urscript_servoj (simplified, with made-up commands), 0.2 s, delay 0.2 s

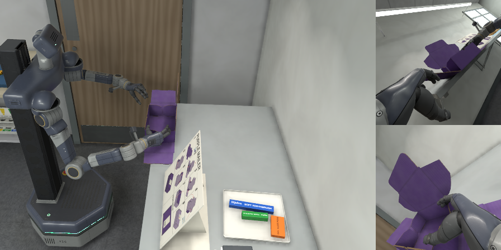R joints 28 30 -20 86 82 -60 21, 585 -101 884, 6 99 -14, 99 -5 9, 85, tips 21 -3 125, 24 97 126, 9 98 125, -10 40 64, -22 39 58. L joints 107 61 -106 102 156 -37 -105, 459 280 809, 64 -45 -62, -45 43 -78, 80, tips 15 0 124, 24 -94 126, 6 -94 125, -10 -40 66, -21 -39 60. Torso joints 400. Base. Camera 711 -1566 2001, 2 80 -60, 100 1 4
right: servoj([0.4868, 0.5159, -0.3491, 1.4977, 1.4309, -1.0508, 0.3625])
right: rq_move(29)
right: set_thumb([0.021, -0.003, 0.125])
right: set_index([0.024, 0.097, 0.126])
right: set_middle([0.009, 0.098, 0.125])
right: set_ring([-0.010, 0.040, 0.064])
right: set_little([-0.022, 0.039, 0.058])
left: servoj([1.8619, 1.0665, -1.8514, 1.7806, 2.7294, -0.6429, -1.8386])
left: rq_move(44)
left: set_thumb([0.015, 0.000, 0.124])
left: set_index([0.024, -0.094, 0.126])
left: set_middle([0.006, -0.094, 0.125])
left: set_ring([-0.010, -0.040, 0.066])
left: set_little([-0.021, -0.039, 0.060])
set_torso([0.400])
set_base([0.000, 0.000, 0.0000])

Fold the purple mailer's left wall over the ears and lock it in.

right: servoj([0.4846, 0.5112, -0.3512, 1.4959, 1.4244, -1.0503, 0.3687])
right: rq_move(28)
right: set_thumb([0.015, -0.004, 0.125])
right: set_index([0.024, 0.098, 0.125])
right: set_middle([0.006, 0.097, 0.125])
right: set_ring([-0.010, 0.041, 0.064])
right: set_little([-0.021, 0.039, 0.059])
left: servoj([1.6352, 0.9842, -1.6461, 1.6240, 2.5550, -0.6529, -1.6631])
left: rq_move(49)
left: set_thumb([0.015, -0.002, 0.124])
left: set_index([0.024, -0.094, 0.125])
left: set_middle([0.006, -0.092, 0.125])
left: set_ring([-0.010, -0.040, 0.067])
set_torso([0.398])
set_base([0.000, 0.000, -0.0001])
